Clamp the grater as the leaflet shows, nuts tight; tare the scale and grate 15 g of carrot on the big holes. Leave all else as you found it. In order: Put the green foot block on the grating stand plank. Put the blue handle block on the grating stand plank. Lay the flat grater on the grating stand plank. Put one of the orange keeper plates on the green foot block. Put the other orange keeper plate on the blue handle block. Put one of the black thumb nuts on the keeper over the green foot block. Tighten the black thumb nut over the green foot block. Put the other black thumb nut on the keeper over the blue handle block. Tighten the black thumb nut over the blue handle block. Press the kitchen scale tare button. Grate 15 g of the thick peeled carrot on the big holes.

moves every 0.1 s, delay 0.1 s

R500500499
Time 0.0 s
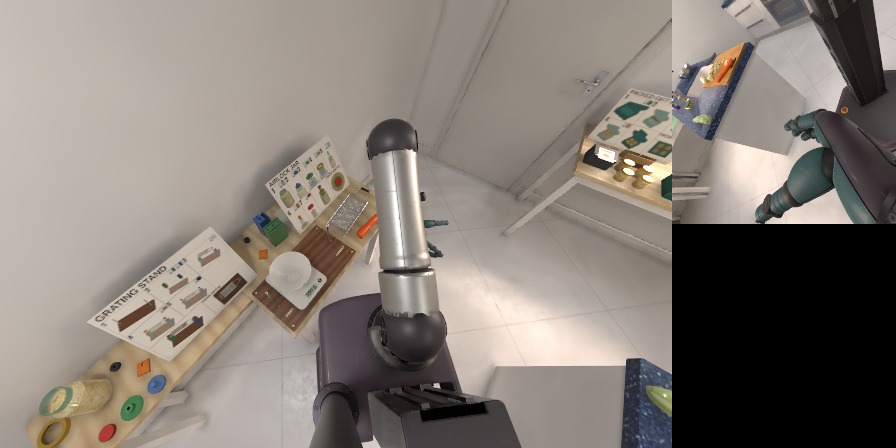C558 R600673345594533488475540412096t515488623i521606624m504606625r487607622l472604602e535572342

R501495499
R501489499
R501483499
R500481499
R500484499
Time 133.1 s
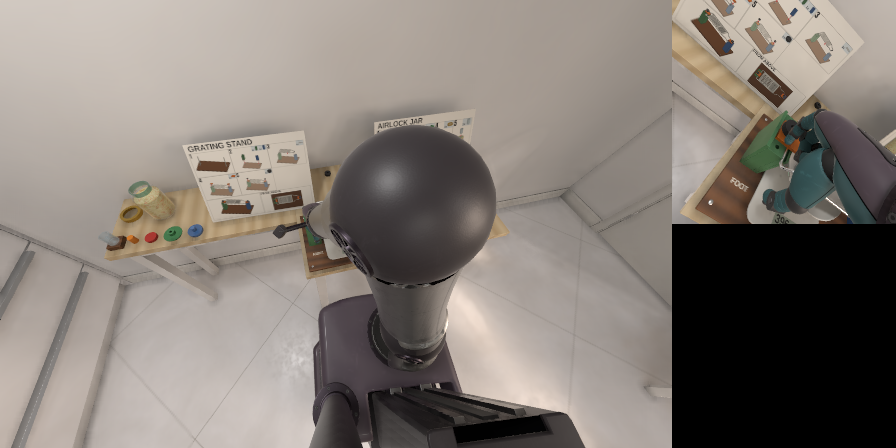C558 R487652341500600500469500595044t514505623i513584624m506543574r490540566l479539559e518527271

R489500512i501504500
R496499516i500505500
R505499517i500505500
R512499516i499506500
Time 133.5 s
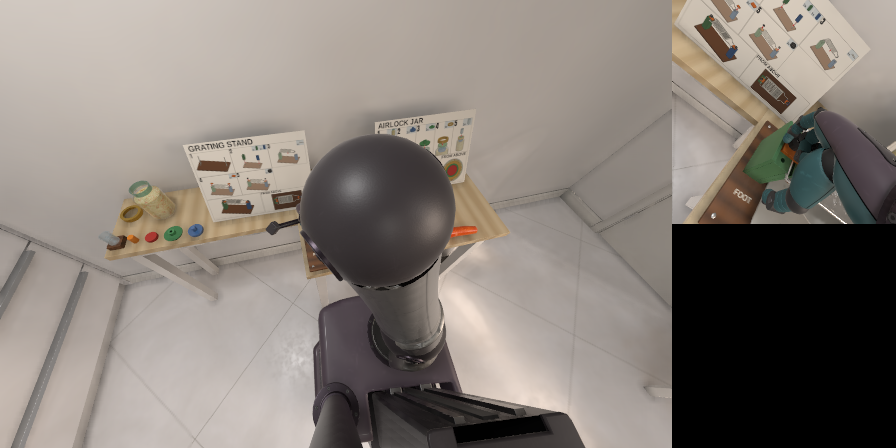C558 R484652345500600500468500595044t514505623i516585624m506543574r490540566l479539559e514528271

R519499513i498507500
R524499509t501500500i498508500
R527500503i495506499
R525500494i494497500
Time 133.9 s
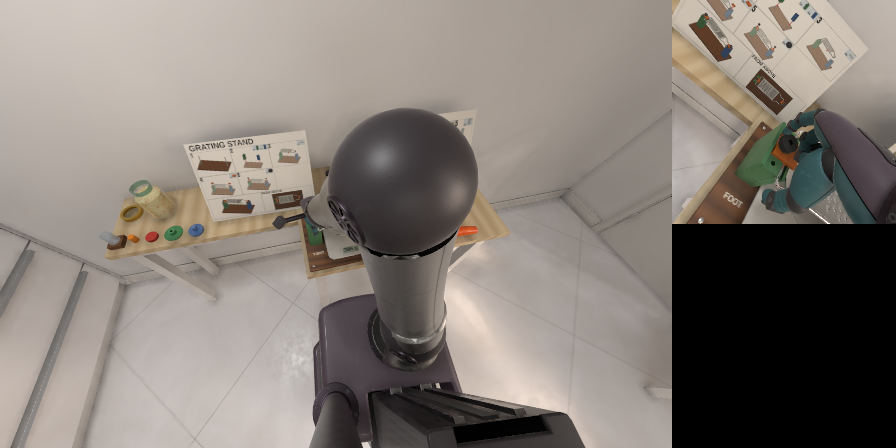C558 R488651348500600500467500595051t515505623i520598624m506543574r490540566l479539559e519527276

R516501486i495492501
R507501481i496490501
R498501480t499500500i498490501
R490500482i500492500
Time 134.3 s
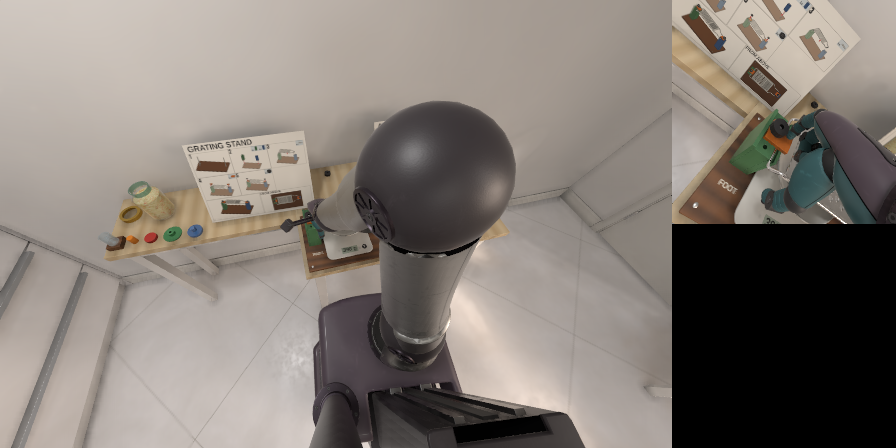C558 R492652345500600500469500595048t515505623i512592624m506543574r490540566l479539559e523526276

R484500487i501495500
R480500492i501497500
R480499500i502500500
R483499507i502502500
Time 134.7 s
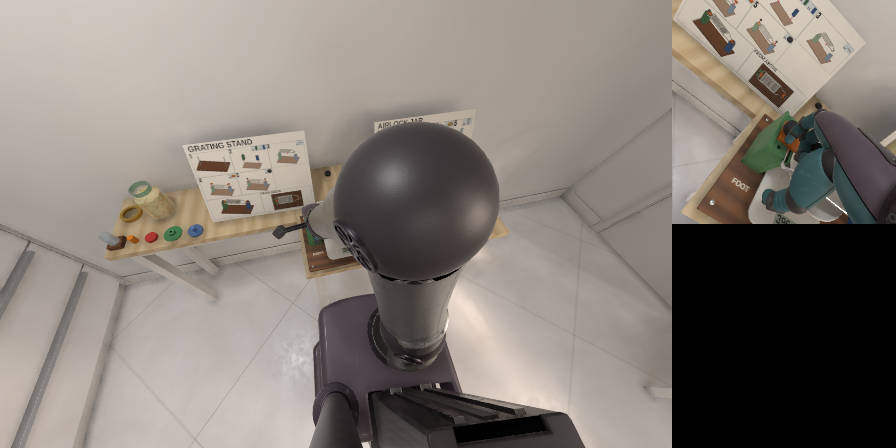C558 R487652341500600500469500595044t514504623i513585624m506543574r490540566l479539559e519527271

R489499513t501500500i502504500
R496499516i501505500
R504499520
R510499523i499507500
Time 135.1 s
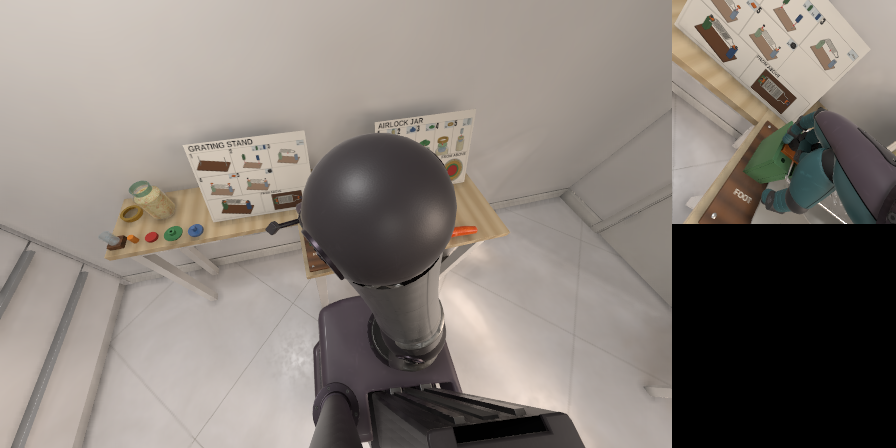C558 R483652344500600500468500595044t515504623i516585624m506543574r490540566l479539559e514528271

R511499520i498507500
Ri498508499
R508500507i497504499
Ri498500500
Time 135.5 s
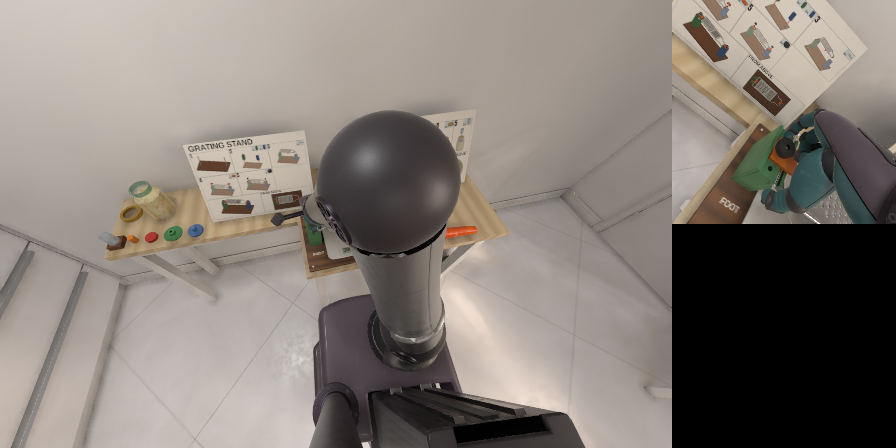C558 R486651350500600500468500595048t515505623i516592624m506543574r490540566l479539559e516528276

Ri499497500
hold
Rt500500499i500496498
R500501503t500506493i500492493
R499502508t500511484i500499500
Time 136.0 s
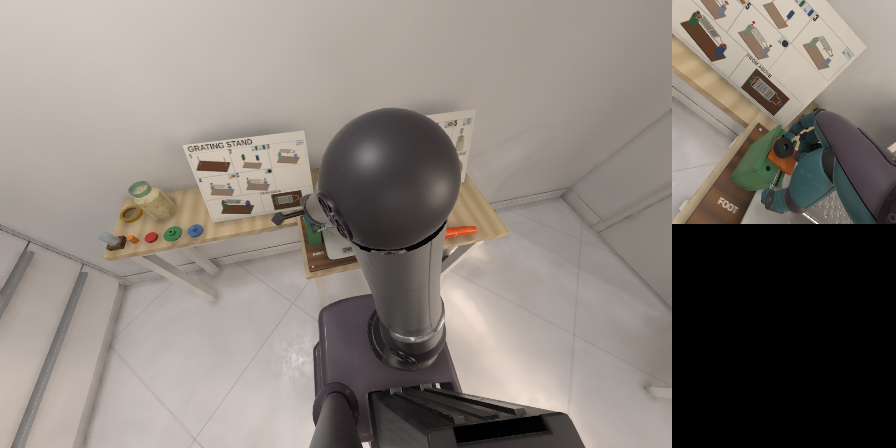C558 R486652350500600500469500595047t515505623i515590623m506543574r490540566l479539559e516528277

R499505512t500510485
R499506514t501510490
R499508512t500501503i501490497m500500499r500500499
R499509508t500499502i500497497m500501500r499500500
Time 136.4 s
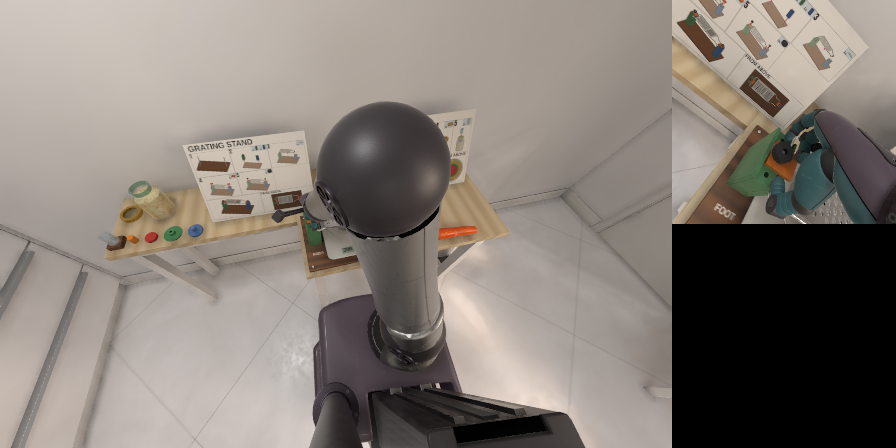C558 R485653353500600500469500595034t516517607i515589623m506543574r490540566l479539559e516529281

R500509504t500503498i501490485
R501508501500501500500t500500496i501492487
R501505500i501492490
Rt500502499i500499497m500499500
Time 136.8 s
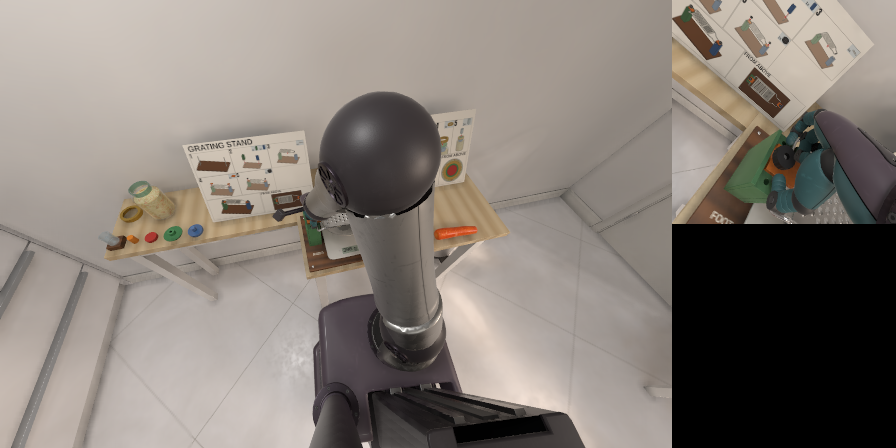C558 R485656356500600500469500595025t516520607i516576610m506544574r490540566l479539559e516530286

Rt500503499i500496499
Rt501511498i502489497m500500497r500501497l500500498
Rt501503500i501496500m499500500r501500500l500499500
Ri500496502m500500501l500500501
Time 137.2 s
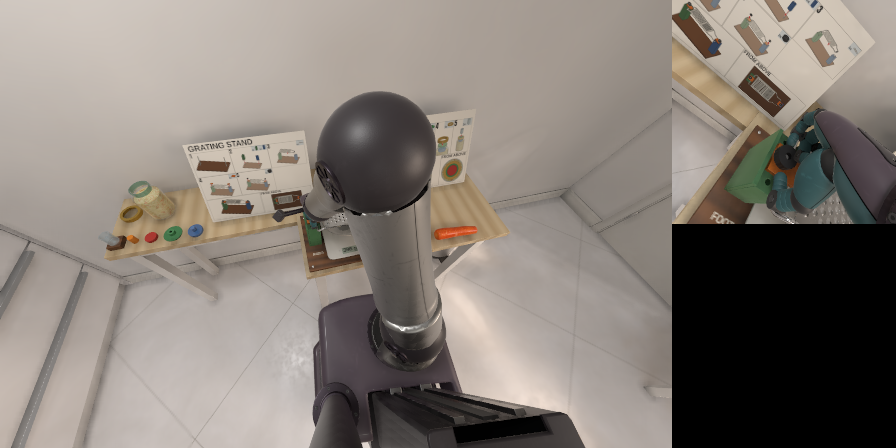C558 R485657356500600500470500595018t516523606i517570606m506543574r490540565l479539559e515531287

Rt500500501i499502501
hold
Rt501504500i500502500
Rt501505500
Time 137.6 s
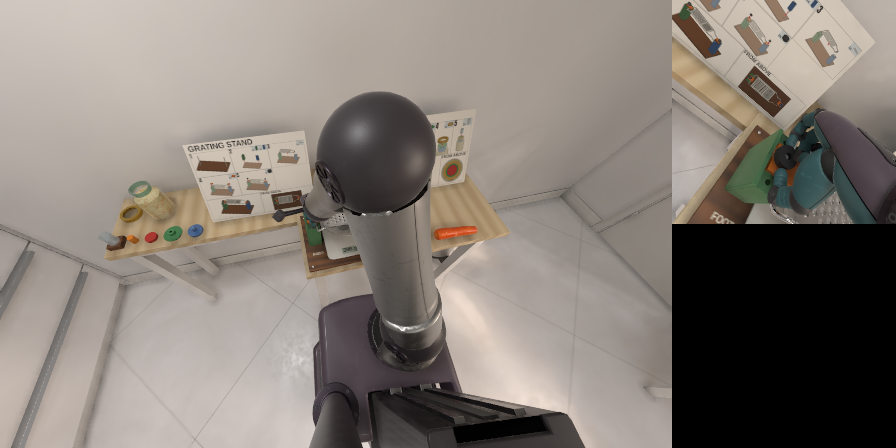C558 R485657356500600500470500595016t517526606i517570607m506543574r491540566l479539560e515531287

hold
Rt500502499i501496499m500500499l500500499
Rt501510495i502488495m500500497r499500498l500500498
Rt501517492i503482491r500500497l501500497
Rt502518491i503483491m500500497r500500497
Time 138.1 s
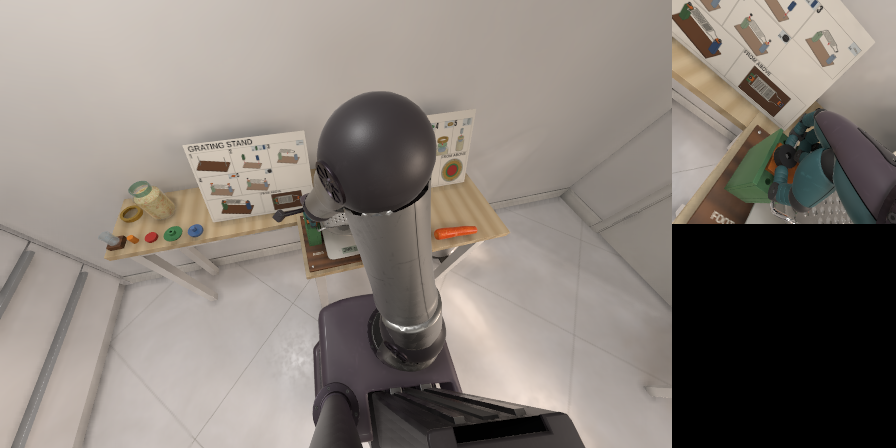C558 R485657356500600500470500595012t517529606i518568607m506543573r490540565l478539559e515531287

Rt502515494i503486494m500500497r500500497l501501497
R502499499500504501500t502511496i502490496m500500497r500500497
R502499499500510500500i502489496m500500497r500500497l500500498
R501500499500515500500t501509496i500491497m500500497r500500497l500500498
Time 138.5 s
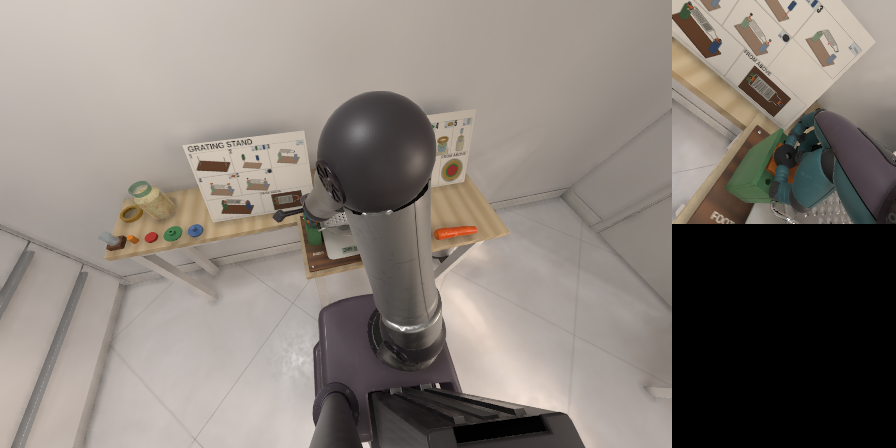C558 R485657356500600500471500596010t517530606i518567607m506544569r490540561l479540555e514531286

R501501499500517500500t501512495i501489495m500500497l500500498
R501500499500517500500t502514494i502486494m500500497r500501497l500501498
R501499499500517500500t502517492i503484492m500500497l500501498
R501499499501519500500t503519491i503482491m500501498
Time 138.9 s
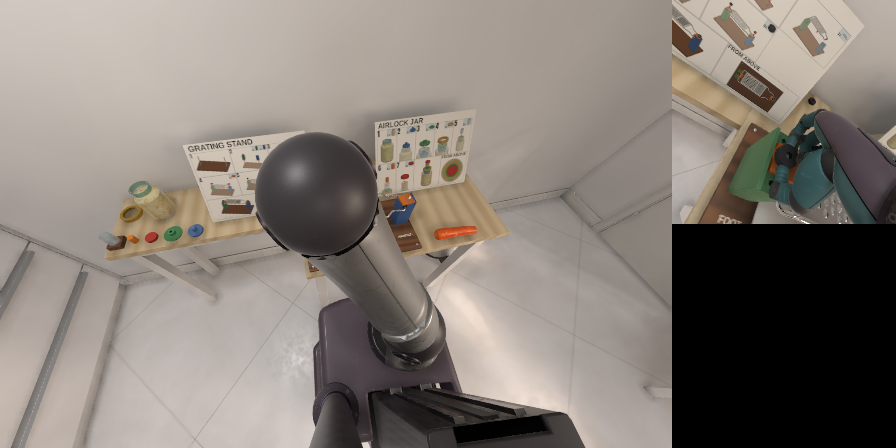C558 R485657355500600499488501599010t517530605i518567606m506544565r490540558l479541553e495537273

R501498499501523500500t503521490i504480491r499501499l500501499
R501498499501526500500t503522489i504480490m500501499
R501498499501527500500r499502499
R501498499501528500500t504522489
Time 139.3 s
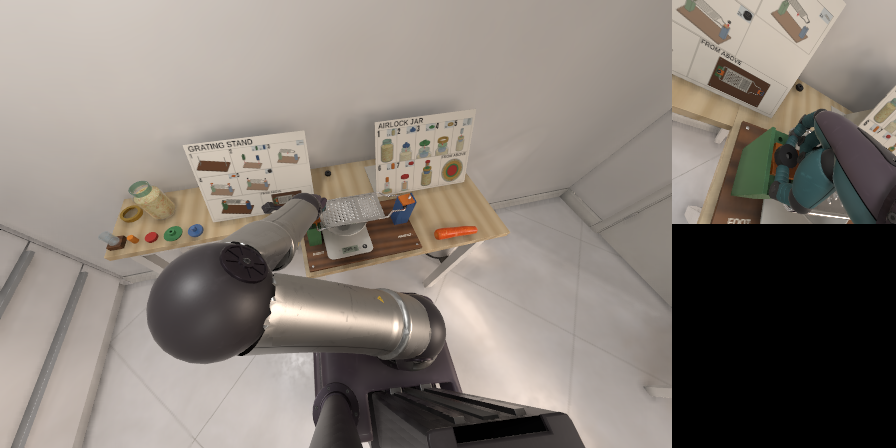C558 R485657355500600499507501600010t517530605i517567606m506545563r490541556l478542551e479551259

R502498499501528500500
R502498499501528500500
R502498499500528499500
R502498499500525500500e482550490
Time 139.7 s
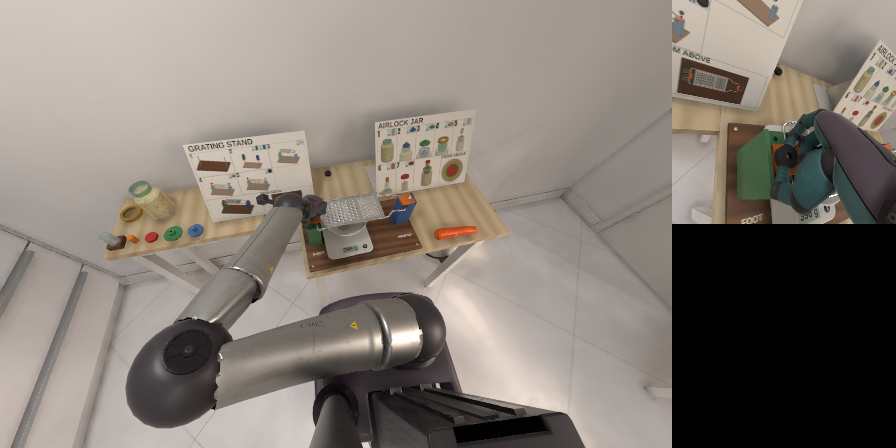C558 R485657355500600500535500594010t516530606i518567607m506545563r490543556l478542551e466572247

R502498499500520500500
R502498499500515500500
R502499499500512500500
R503499499500511500500
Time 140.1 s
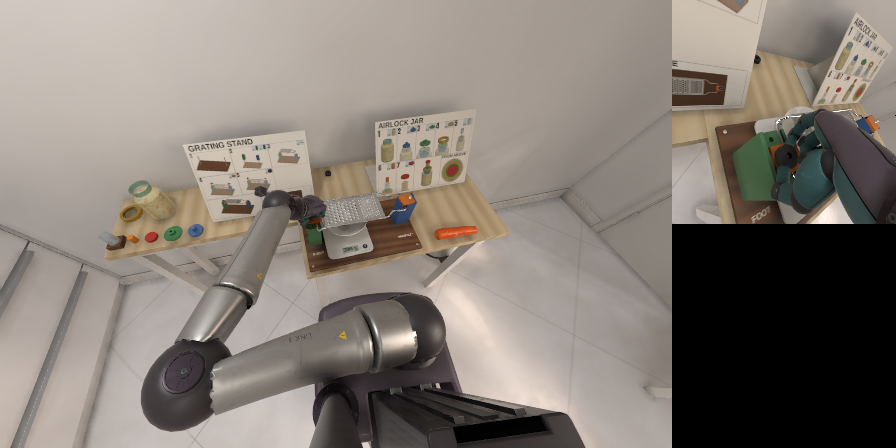C558 R485657355500600500557500582010t515530606i518567607m506545563r490543556l478542551e461587245

R503499499500510500500
R503499499500510500500
R503498499500510500500
R503498499500510500500t507522488
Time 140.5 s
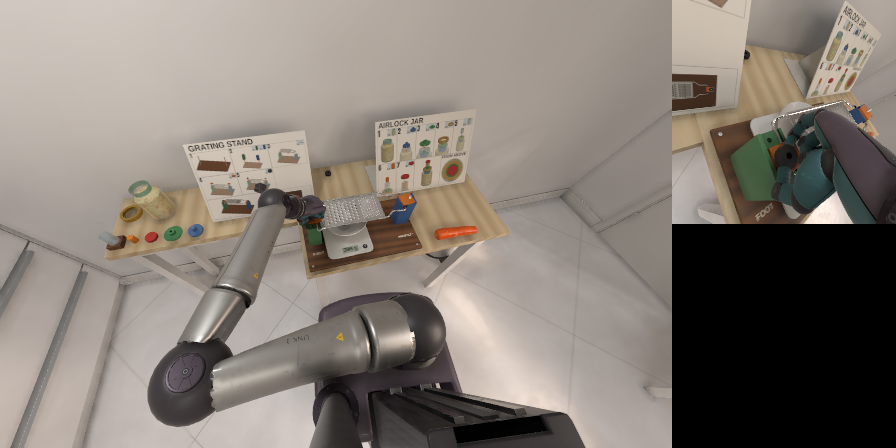C558 R485657355500600500564500577010t514530606i519567607m506545563r490543556l478542551e460589245

R501499499500500500500
hold
hold
hold
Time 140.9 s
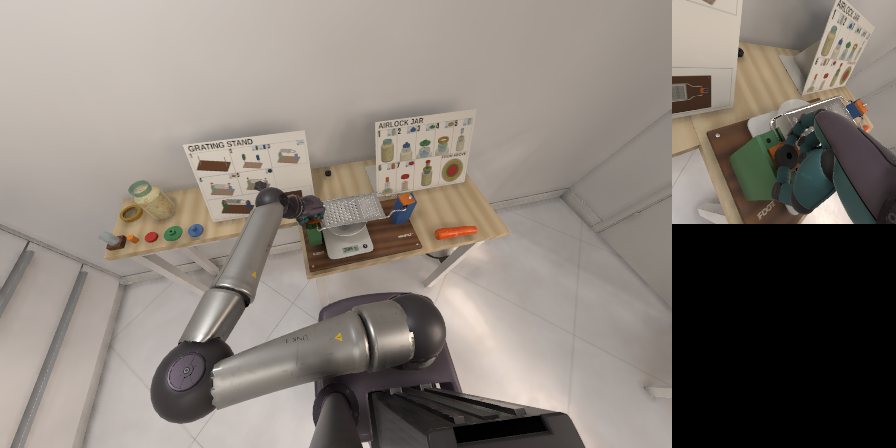C558 R485657355501600500566500575010t515530606i519567607m506545563r490543556l478542551e460590245

hold
R502499499500494501500t507520490i503481491
R503499500500490501500t504510496i501491496
R502499500500490501500t499500500i498500500
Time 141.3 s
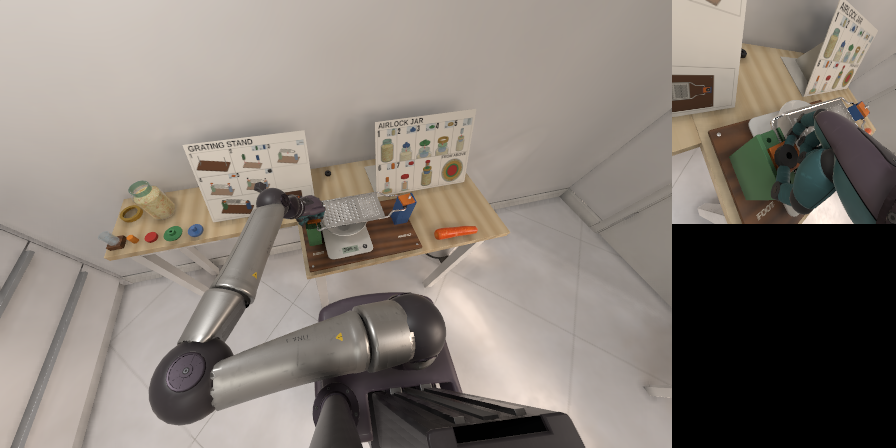C558 R485657355500600500565500576010t516530605i521566607m506545563r490543556l478542551e460589245

R501499501500493500500t497497500i495503500
Rt498496500i499504500
Ri499504500
Rt499498500i499502500
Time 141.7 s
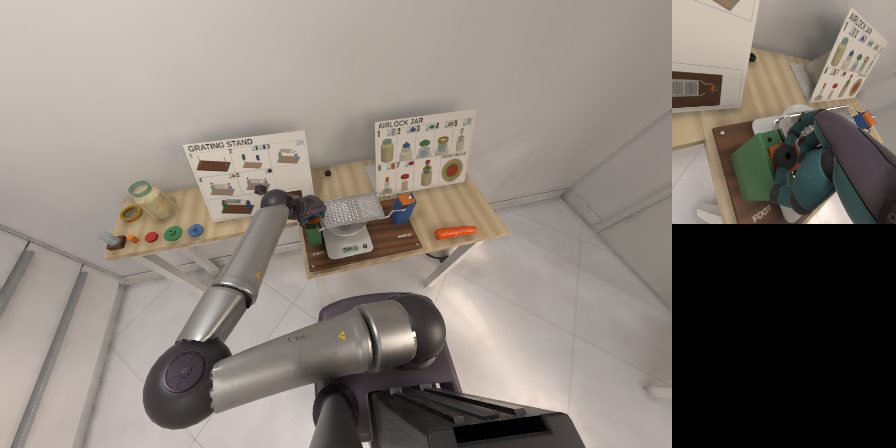C558 R485657355500600500558500582015t515527606i519569607m506545563r490543556l478542551e461586245

Rt500497500i498501500m500499505r500498503l500500502
Rt501497500m500498507r500498506l501498505
Rm500498507r500498506l500499503
R501498500t501499500m500500506r500500503l501498505
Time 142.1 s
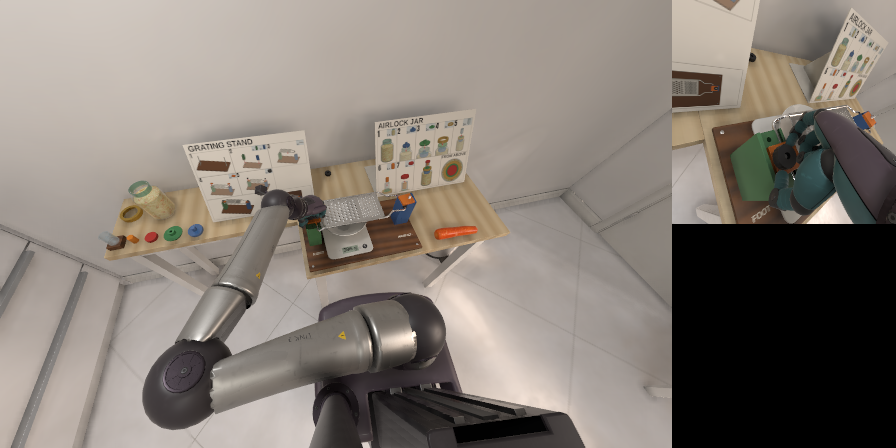C558 R485657355500600500557500582019t515523606i517572607m506543567r490541559l478541554e461585245

R502487503t501499500m500501504r500500502
R503477508500499501500m500501503r500500502e502491505
R508475524500495501500r500500502l500500502
R513482541500490500500t500499500i499501500r500500502
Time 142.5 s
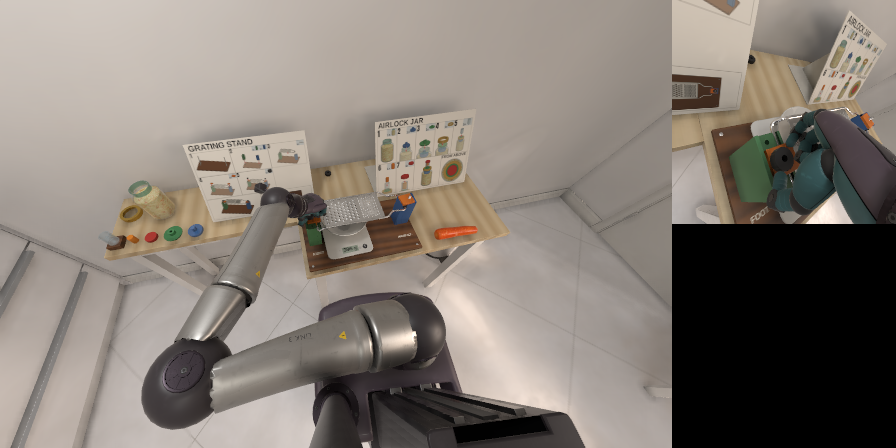C558 R486653357500600500557500582021t516522606i517572607m506544574r490540564l479539558e462583247

R517492555500484500500r500500502
R519501561500479500500e511463569
R519506563501476500500e520458575
R520510562501475500500e529457579
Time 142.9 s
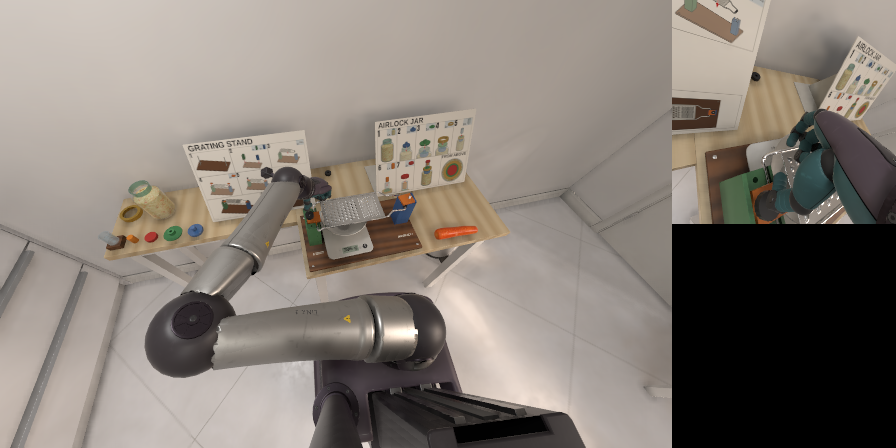C558 R489650370500600499545501589022t516521606i517573607m506544574r490540566l478539560e463575261

R520512562501475501500e539458582
R519513562501474501500e547462583
R518514562502474501500
R517515562502474501500
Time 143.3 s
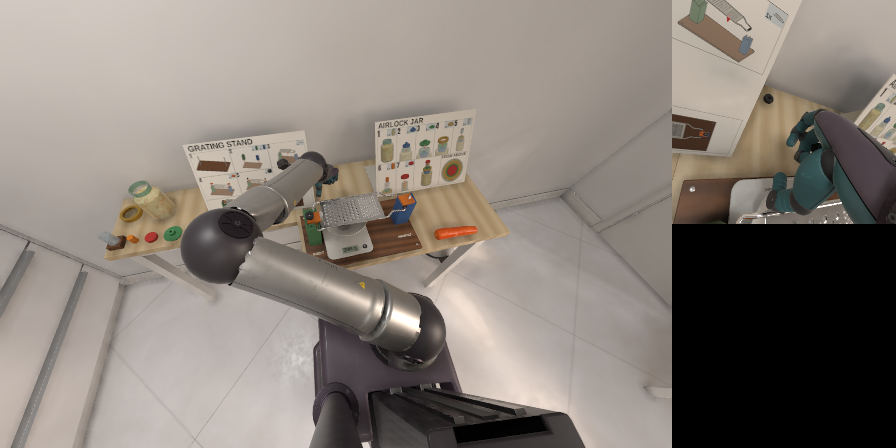C558 R495654389500600498520502598022t516521606i517573607m506544574r490540566l478539560e472563286

R515518561502474501500
R513521560502474501500e552505572
R509526559502474501500
R506531557501474501500
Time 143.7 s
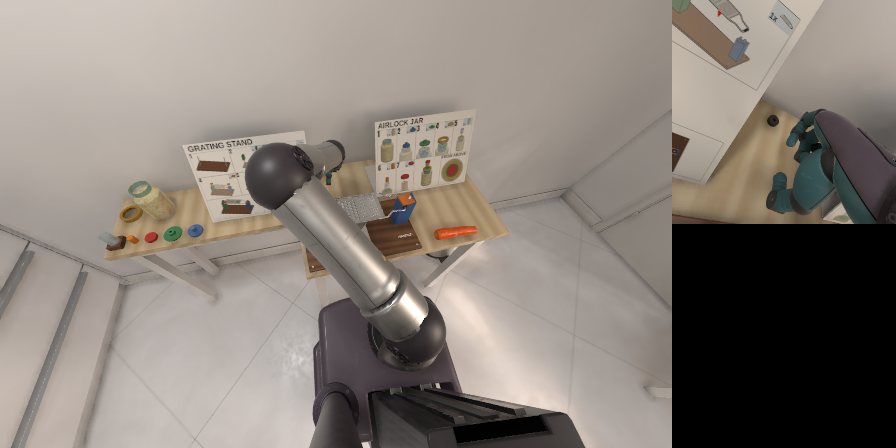C558 R499660408500600499493501600022t516521606i517573607m506544574r490540566l478539560e489558309

R502536554501474501500
R499540551501474501500
R495544548501474501500
R493546544501475501500
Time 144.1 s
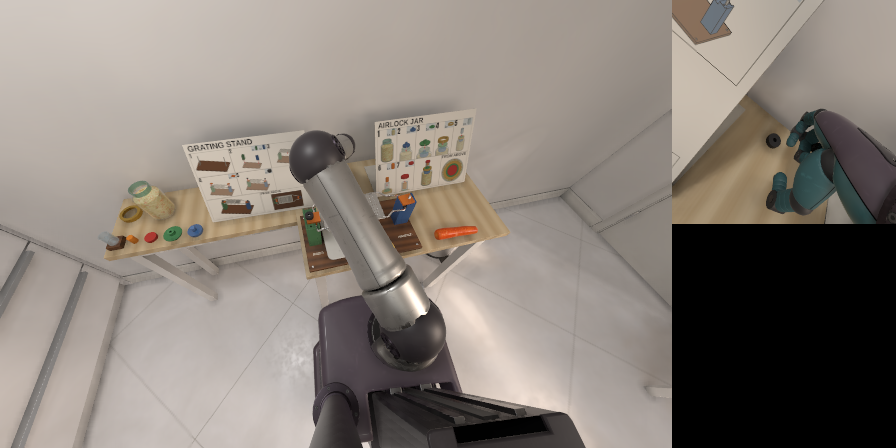C558 R500672427501600499463501593022t516521606i517573607m506544574r490540566l478539560e502573332

R492542535501478501500e524560538
R492535527501482501500
R494523516500488501500
hold
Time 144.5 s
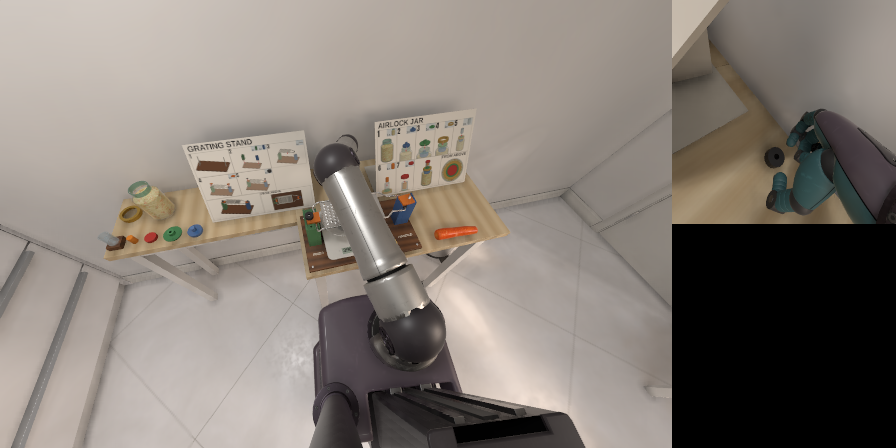C558 R498683437501600500444500583022t516521606i517573607m506544574r490540566l478539560e508586340

hold
hold
hold
hold
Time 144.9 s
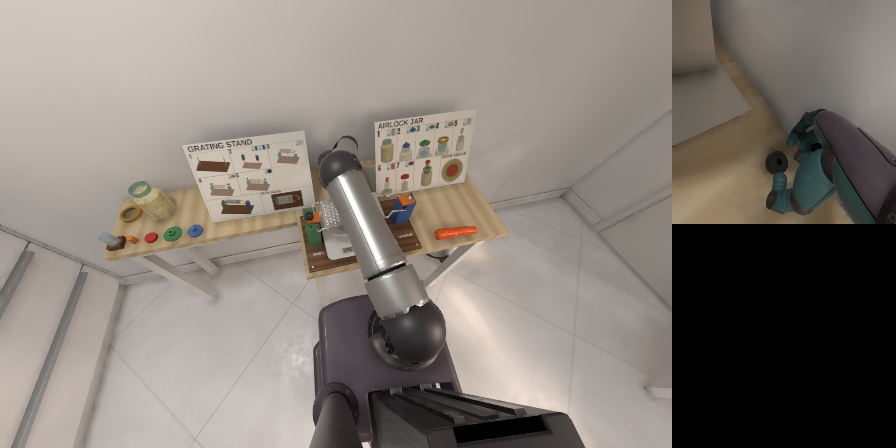C558 R497686439500600500440500580022t516521606i517573607m506544574r490540566l478539560e510591343

R501504499
R502508498t500503500i500497500m500500499r500500499l501500499
R502512498t500501500i500500501m500500501r500500501l501500500
R502512498501500501500t500502500i500498500m500500499r500500499
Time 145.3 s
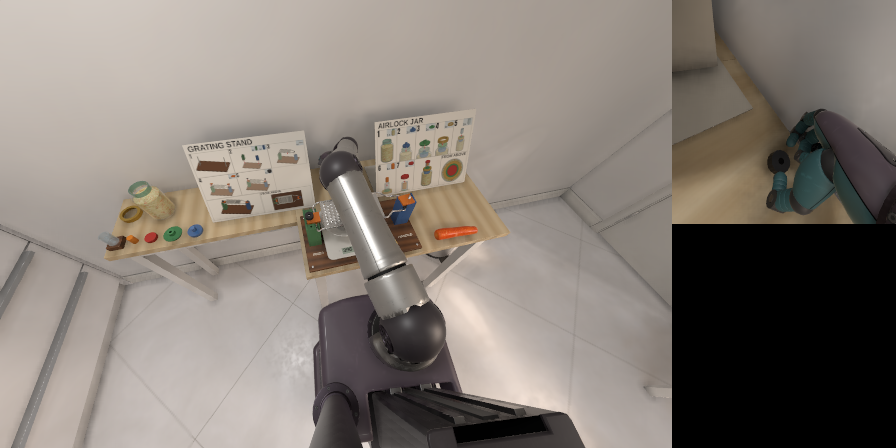C558 R497688439500600500440500580020t516522606i517571607m506544574r490540565l479539559e510592343

R502510498t500499500i500499500m500500501r500500501
R502507498t500500501i500499500
Rt501500500
R501502499
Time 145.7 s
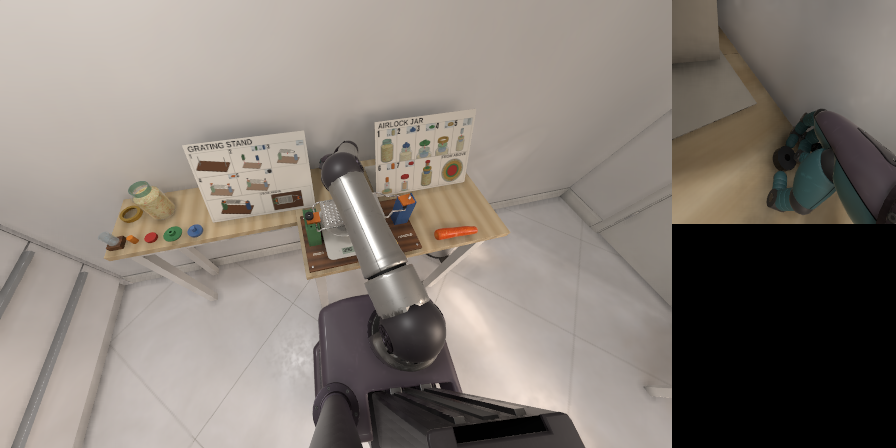C558 R497691439499600500440499580020t516522607i517571608m506544575r490540566l479539560e511593344

hold
Rt501505500i501495500
Rt500505500
Ri501495500
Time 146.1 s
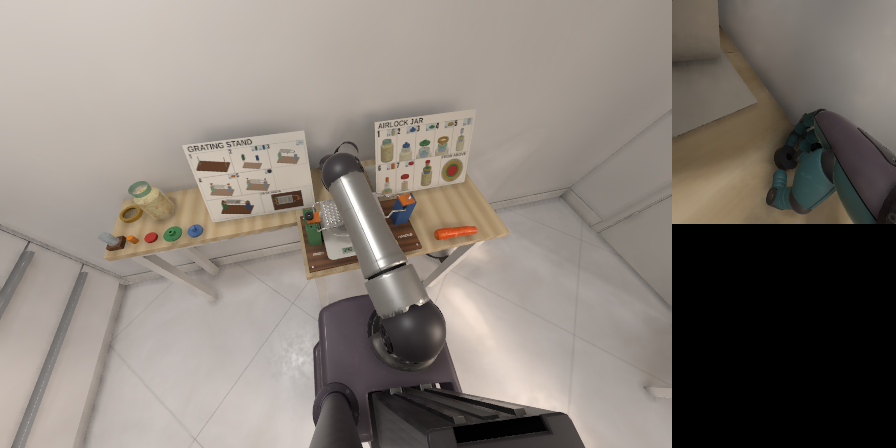C558 R497692439499600500440499580016t517525606i517568608m506544575r490540566l479539560e511594344

Rt499498500i500499500
Rt500500499i500497498m500500499r500500499l500500499
Rt500503499i500495498m500500497r500500497l500500497
Rt501506498i501495497
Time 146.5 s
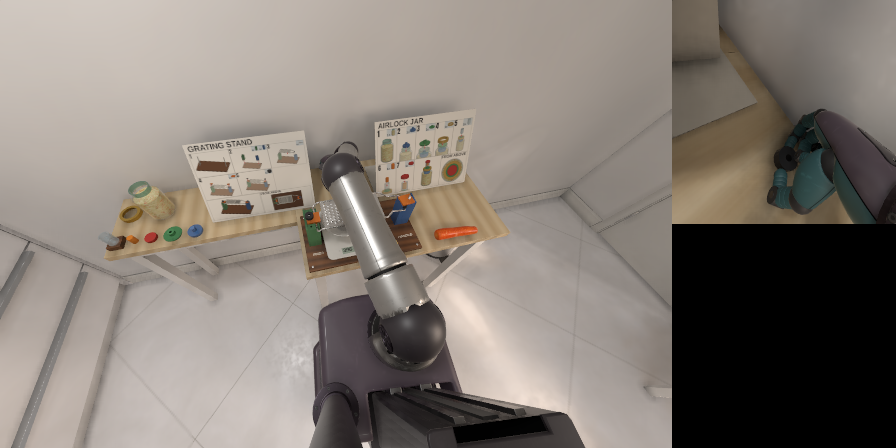C558 R497692439499600500440499580014t517526606i518565607m506544573r490540565l479539558e511594344

Ri501496498m500500497r500500497l501500497
Rt501506498i501494498m500500497r500500497
Rm500500497r500500497l501501498
Rm500500497r500500497l500500498
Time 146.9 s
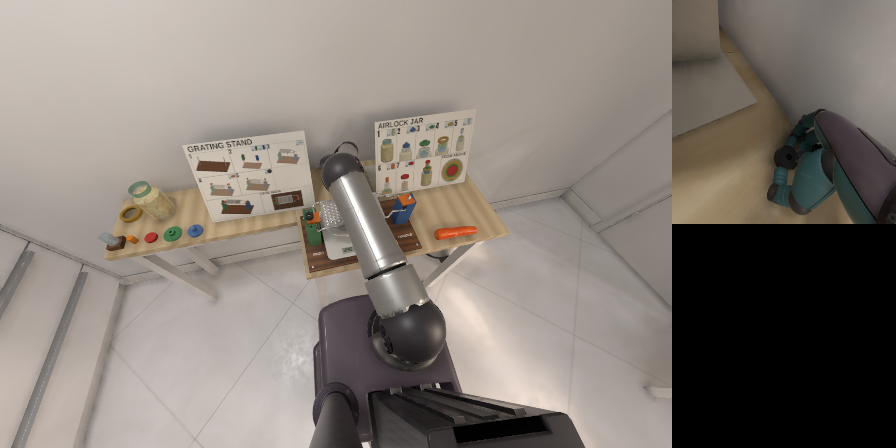C558 R497692439499600500440499580012t518527606i518565607m506544569r490540561l479540555e511594344

Rm500500497r500500497l500500498
hold
Rm500500497r500501498l500501498
hold
R501498499
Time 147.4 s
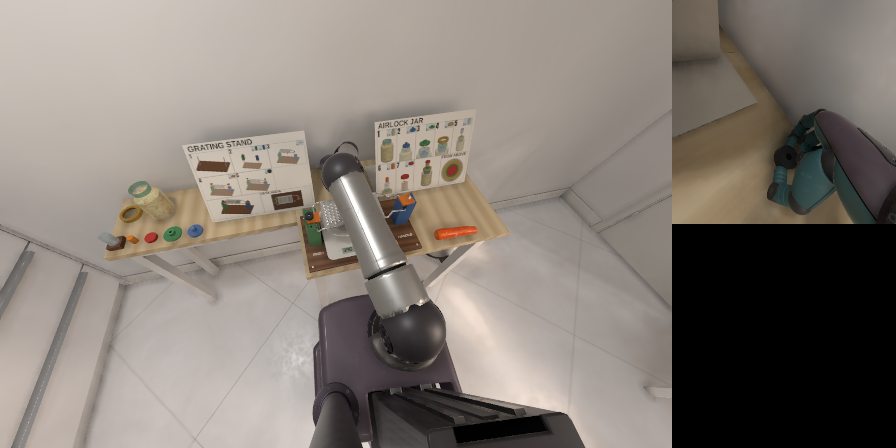C558 R497692439499600500440499580012t518528606i517566608m507544566r490540558l479540553e511594344

Rt499504498m500501498r500501499l500501499
hold
hold
Rr499501499
